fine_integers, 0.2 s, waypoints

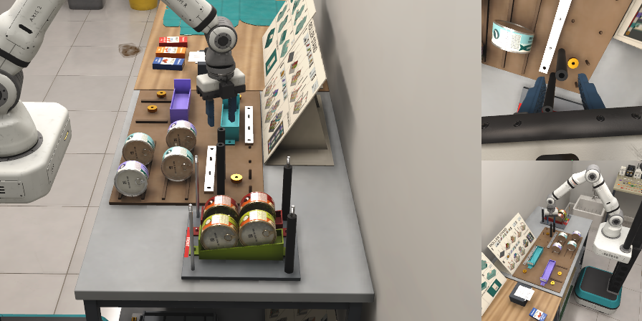R 571 92 190, 0 0 -100, 91 42 0, 45. Base. Camera 616 -1439 1044, 0 84 -54, 100 0 1
57127,9183,19042,16871,26488,-8,4505,0,0,0

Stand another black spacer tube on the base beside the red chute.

57145,9187,19017,16871,26489,-10,4505,0,0,-1
